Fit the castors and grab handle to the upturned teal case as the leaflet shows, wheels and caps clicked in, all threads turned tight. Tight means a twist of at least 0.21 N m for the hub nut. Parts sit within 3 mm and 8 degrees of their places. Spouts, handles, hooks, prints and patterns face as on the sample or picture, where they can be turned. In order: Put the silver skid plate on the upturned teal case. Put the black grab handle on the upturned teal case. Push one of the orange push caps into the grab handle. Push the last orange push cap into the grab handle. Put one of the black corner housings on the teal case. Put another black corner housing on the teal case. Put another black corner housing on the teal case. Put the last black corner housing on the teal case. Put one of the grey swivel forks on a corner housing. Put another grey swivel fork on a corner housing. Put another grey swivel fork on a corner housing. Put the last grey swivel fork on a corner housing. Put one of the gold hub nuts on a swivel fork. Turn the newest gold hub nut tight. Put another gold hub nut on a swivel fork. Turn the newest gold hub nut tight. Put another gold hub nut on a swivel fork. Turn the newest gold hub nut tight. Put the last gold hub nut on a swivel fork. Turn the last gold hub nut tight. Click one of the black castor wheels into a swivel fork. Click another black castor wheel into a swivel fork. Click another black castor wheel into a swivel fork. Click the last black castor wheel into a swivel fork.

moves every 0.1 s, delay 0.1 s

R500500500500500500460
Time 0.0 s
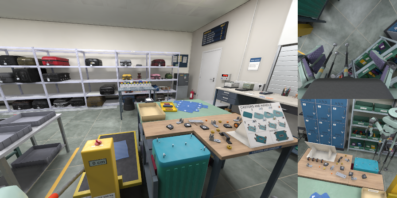C517 R582586272500600500579500439120e572554187 E537517

R507502503500502500460
R517505507500505500460
R529509511500509500460
R539512515500512500462e516506517
R545514517500513500500
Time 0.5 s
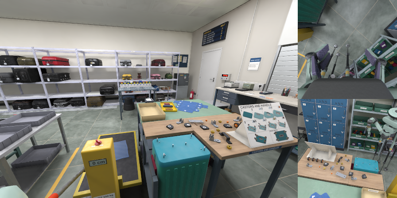C517 R590589275500600500573500432095e574554190 E537517

R547515519500514499500
R548514519500515499500
R547514518500514499500
R548514518501514499500
R547515518501514499500
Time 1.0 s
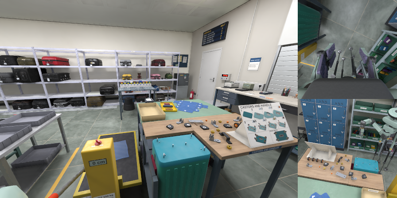C517 R615596285499600499554500416070e583557202 E537517

R547514518500514499500
R547514519500514499500
R540512516500512498500
R531509512500510498500
R519505508500506499500
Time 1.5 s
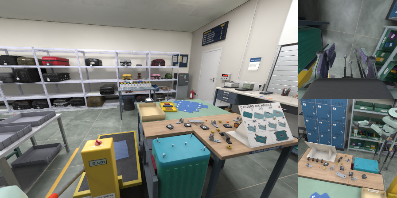C517 R637603293499600500533500406070e591561217 E537517

R509503504501503499500
R502501501
hold
hold
hold
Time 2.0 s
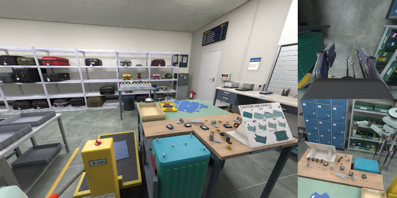C517 R640604294500600500529500404070e592562220 E537517

hold
R500500501
R500500503501501500500
R501500506503503500500
R501499509504505501500
R501498512506506501500
R501498515507508501500e500500501
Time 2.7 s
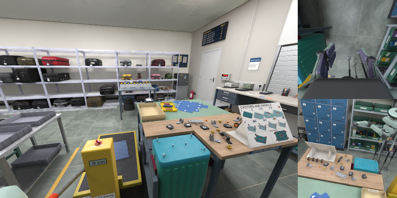C517 R641604297500600504525504403070e592562221 E537517

R501498517508510501500
R501497521510511502500
R502495524512512503500
R502494527513514505500
R502492528514516506500
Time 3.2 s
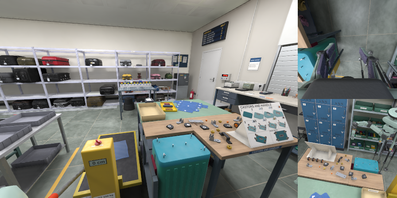C517 R641602306499598520507520402070e593564222 E537517

R502489531516518507500
R503487532517519509500
R504484533518520511500
R505481534519521513500
R505477535520522516500
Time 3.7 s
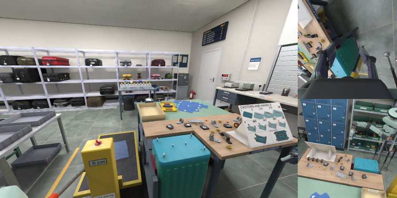C517 R643596322496588547473544414070e595568223 E537517

R505472535521523519500
R507469535522523521500
R508464534523523524500
R510459531524522528500
R511453529525521532500
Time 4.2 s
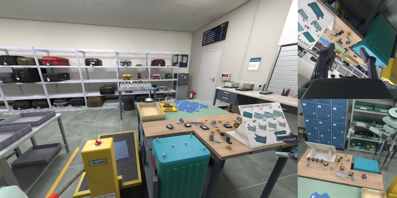C517 R646582340495563577428551453070e597574226 E537517

R512448526527520535500e504519508
R513443522528518539500
R515441516529515542500
R518437510530512545500
R521435503532509547500e504518515
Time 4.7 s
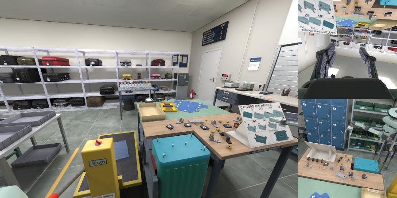C517 R653554352498518598400502498070e599582231 E537517

R525432496534505551500e503519518
R529434488536501553500e502518518
R533435480539496556500e500518519
R535441472541492556500e501518521
R538444465544486558500e500514524
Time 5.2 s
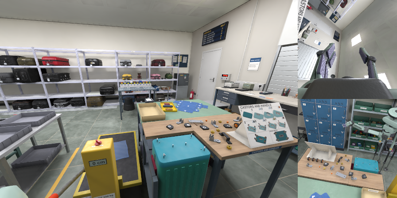C517 R667521349515462591437425479070e600590240 E537517

R541447457548480559500e498512528
R540449451553474558500
R534455450554471552500
R527462454552470545500
R523470457549469539500
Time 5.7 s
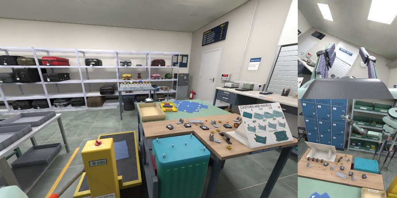C517 R686495327546428553532458415070e599594254 E537517

R522481461546470534500
R524492462543471530500
R528501463542472529500
R532510462539475527500e492491523
R534518463537478525500e493491517
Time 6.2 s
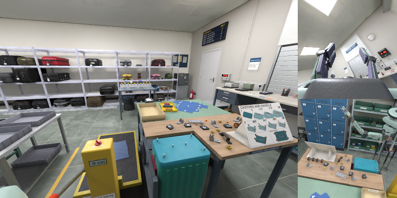C517 R698487307569433526570553451070e595591269 E537517

R535524463535481523500e494489515
R535529466532483521500e494487514
R533532470529484520500
R532536473527486519500
R530538476526488518500e498485504
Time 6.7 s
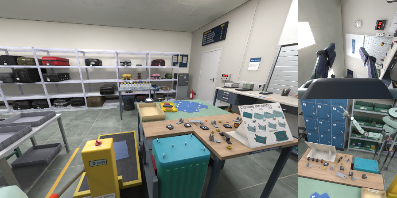C517 R716500289585451518546587518070e593586275 E537517

R527538482524489517500e497485503
R524538490522489515500e498485501
R521536495521489514500e498485499
R517534502520489514500e498486499
R513531509519488513500e497486499
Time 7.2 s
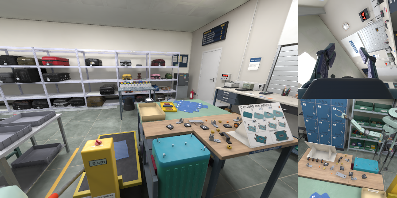C517 R729519281592468521514578560070e592579275 E537517

R509527516518488512500e498488499
R505523522518487511500e498489499
R502518526517487510500e497490499
R499514530516487509500e498490499
R497509531515487508500e497491498
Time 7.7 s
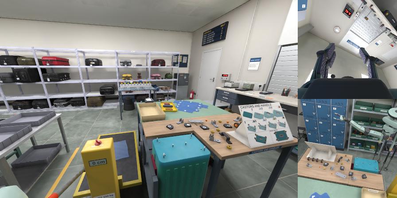C517 R734531289592477531487557581070e591574274 E537517

R494505532515487507500e498492499
R492501532514488506500e498492500
R490498533513488505500e498493500
R489495531512488504500e497493499
R488493529511489504500e498494500
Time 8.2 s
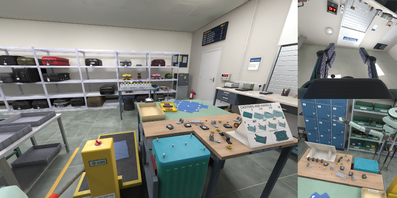C517 R731534307585477547460528587070e590570274 E537517

R487491527510490504500e498494501
R487490526510490503500e498495500
R488489523509491502500e498496499
R488489520508492502500e498496500
R488490518507493502500e498495502
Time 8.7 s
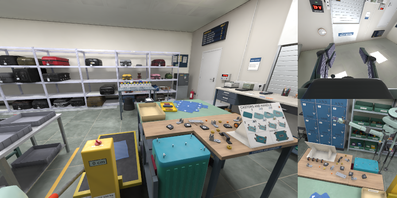C517 R724530321577472557443510582070e590567274 E537517

R489490516506494501500
R491491513505495501500
R493492511504496501500
R495494508503497501500
R496496505502498500500
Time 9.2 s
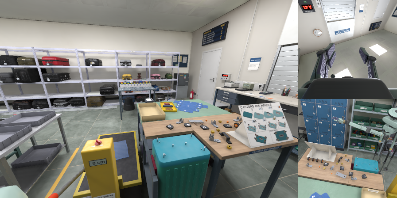C517 R719524329572467561435500576070e589565275 E537517

hold
R499499501501499500500
hold
hold
hold
